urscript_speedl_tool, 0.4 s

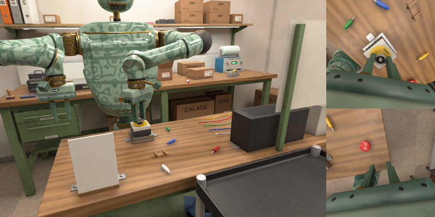R -369 243 661, -1 100 0, -94 -1 -33, 30. L -100 275 715, 2 100 -2, -54 0 -84, 30. Camera 361, -1 32 95, 100 3 0

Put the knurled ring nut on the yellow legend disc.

speedl(in_tool([0.000, 0.000, 0.000, 0.00, 0.00, 0.00]), a=5) # right
rq_move(185) # right
speedl(in_tool([0.000, -0.003, 0.016, 0.00, 0.00, 0.00]), a=5) # left
rq_move(255) # left
